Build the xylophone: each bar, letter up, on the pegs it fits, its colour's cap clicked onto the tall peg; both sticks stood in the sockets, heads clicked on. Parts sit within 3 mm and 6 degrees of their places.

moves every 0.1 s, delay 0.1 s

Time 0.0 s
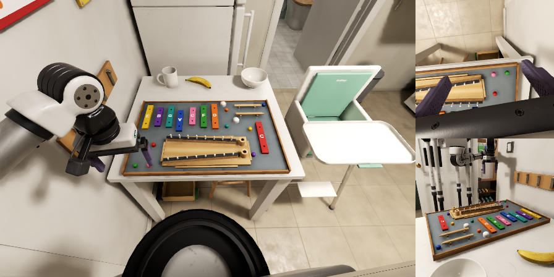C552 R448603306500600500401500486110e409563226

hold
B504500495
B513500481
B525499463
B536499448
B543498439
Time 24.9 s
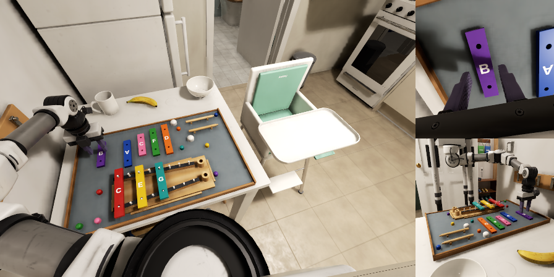C552 R390652352500600500596500529043e408571266

R500509500500499501460
R500504500500499501460
R500501500500500500460
hold
R500500500500500500470
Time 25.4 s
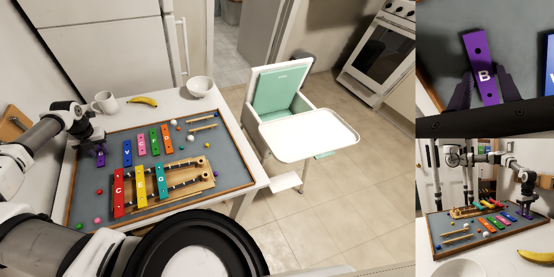C552 R390656352500600500595500530030e408573266

hold
R500498500
R500489500
R503478499
R517470494
R532468490
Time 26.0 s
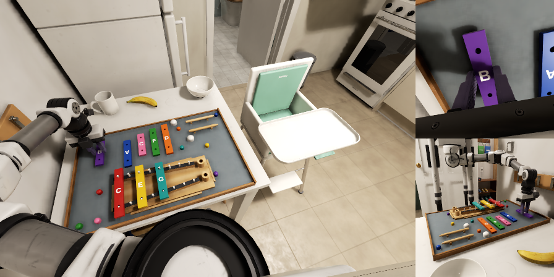C552 R391652352500600500595500530027e408571266

R546475486e500479479
R555483483e500484480
R560492481
R561494481
R561497481
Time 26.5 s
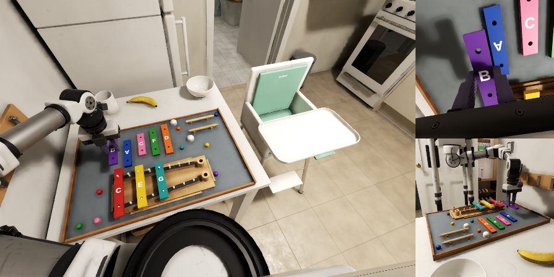C552 R414641344499600500595501530027e408560256

R561497481
R561498482
R561498482
R561498482
R560498481
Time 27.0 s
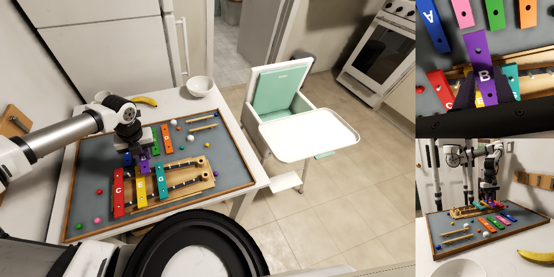C552 R445639334499600500595501530027e409554255

R557500482500500500500
R552502484
R540505488
R526507492
R513506496
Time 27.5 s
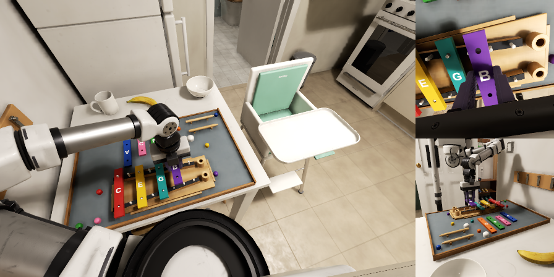C552 R473640325499600500595501530027e411551266

hold
hold
hold
R499503501
R499505501
R499508500e498508501
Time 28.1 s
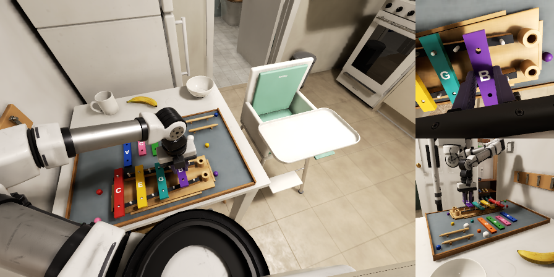C552 R476642324500600500595500530027e412552268

R500509500
R500509500
R500509500
R500509500
R500508500
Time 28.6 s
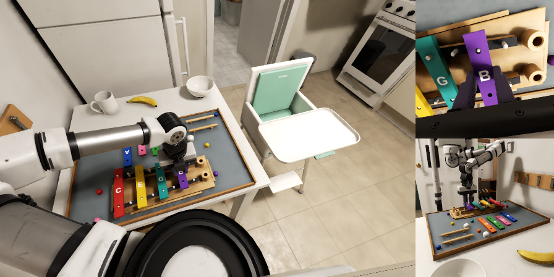C552 R476646324500600500595500530027e411555269

hold
R500501500
hold
hold
R500500500500500500510
R500500500500500500508
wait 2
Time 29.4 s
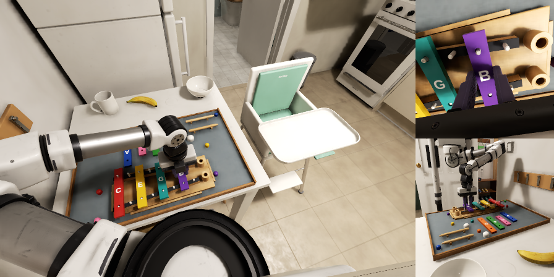C552 R476648324500600500595500530027e411556270

hold
hold
R500495500500500500508
R500486500
R497482506
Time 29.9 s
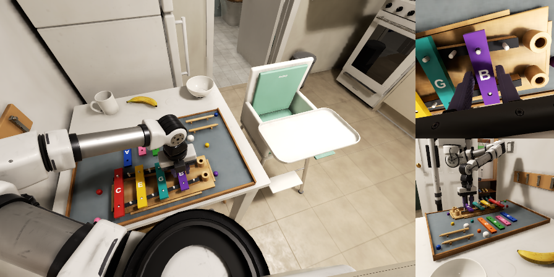C552 R476647324500600500595500530035e411556270

R492486518
R485495533
R479501547
R475505556
R473508561
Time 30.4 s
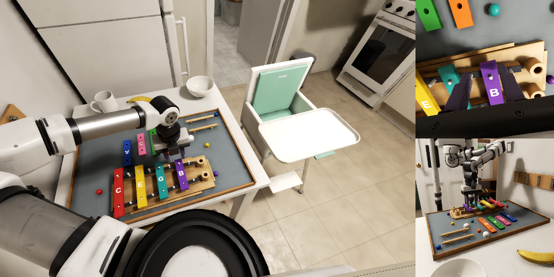C552 R469643339500600500595500530043e412555273

R472510560
R473512558
R478513548
R485515534
R491512519
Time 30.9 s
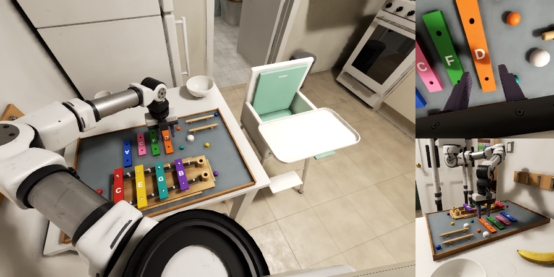C552 R456649369500600499595500530043e418565291

R496506508
hold
R500500500
hold
R500505500
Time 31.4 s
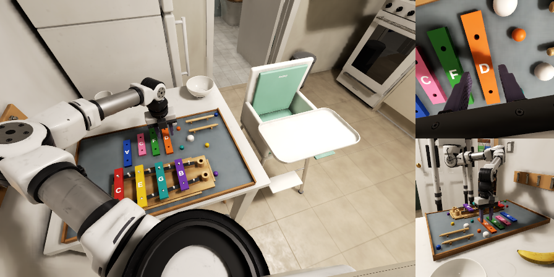C552 R455651371500600500595500530043e418566292

R500512501
R500515501
R500512500
R500506500500500500460
R500502500500500500460
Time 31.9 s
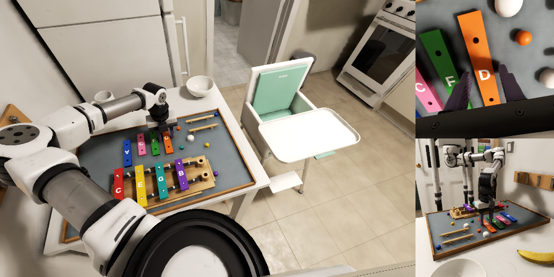C552 R455656371500600500595500530043e419569293

R500500500500500500460
hold
R500500500500500500469
hold
R500494500
R500484499
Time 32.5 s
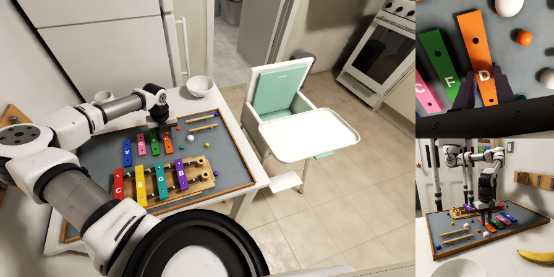C552 R455656371500600500595500530027e419569293

R497474490
R492467476
R485470460
R481478449
R479487442e483487441
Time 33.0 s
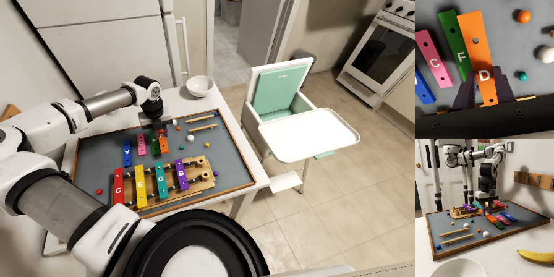C552 R452644362499600501595500530027e415560283

R479492441
R479495440
R479496440
R479498441
R480501444
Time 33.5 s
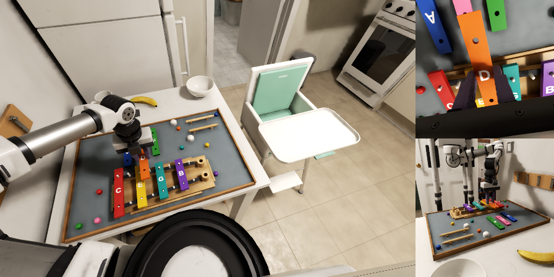C552 R441639332499600500595500530027e409554251

R483504454
R489507467
R494507481
hold
R499501499
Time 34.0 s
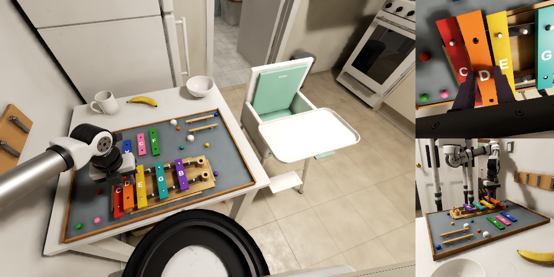C552 R433641311500600500595500530027e411552229

hold
hold
R500502500
R499505500
R499508500
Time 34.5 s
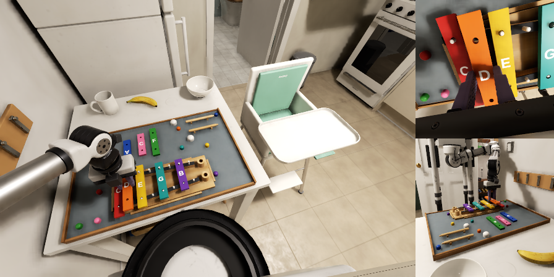C552 R433642311500600500595500530027e411552229

R500510500
R500510500
R500510501
R500506500
hold
